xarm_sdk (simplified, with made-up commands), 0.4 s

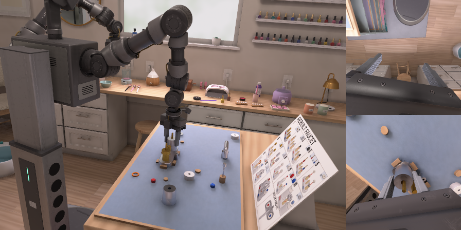R 135 -571 66, 0 0 -100, -20 -98 0, 47. L 456 -20 299, 0 0 -100, 0 100 0, 110. Base. Camera -862 -1024 619, 85 39 -36, 44 -90 6
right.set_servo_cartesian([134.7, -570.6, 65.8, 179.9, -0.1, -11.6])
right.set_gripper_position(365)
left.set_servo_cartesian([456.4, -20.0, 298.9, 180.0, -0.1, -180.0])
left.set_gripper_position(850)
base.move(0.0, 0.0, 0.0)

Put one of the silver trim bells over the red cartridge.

right.set_servo_cartesian([134.9, -571.0, 65.8, 180.0, -0.1, -11.6])
right.set_gripper_position(450)
left.set_servo_cartesian([456.3, -20.3, 298.9, 180.0, 0.0, -180.0])
base.move(0.2, 0.0, 0.0)
